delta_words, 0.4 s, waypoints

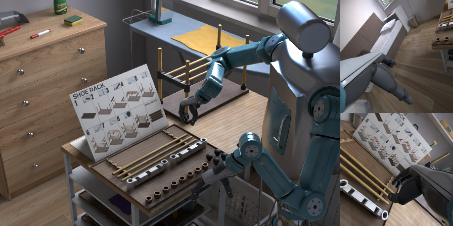R 81 1213 1926, 0 100 0, -70 0 71, 27, tips 15 26 124, 24 68 126, 6 68 125. L 137 1128 1335, 0 100 0, 98 0 17, 96, tips 15 12 123, 21 -106 124, 4 -106 125. Base. Camera 1362, 0 52 85, 100 0 0

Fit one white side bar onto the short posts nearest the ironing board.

R right 14 down 77 near 40 cw 1 close 1t500500500m500500500 L right 0 tipaway 0 B500500500
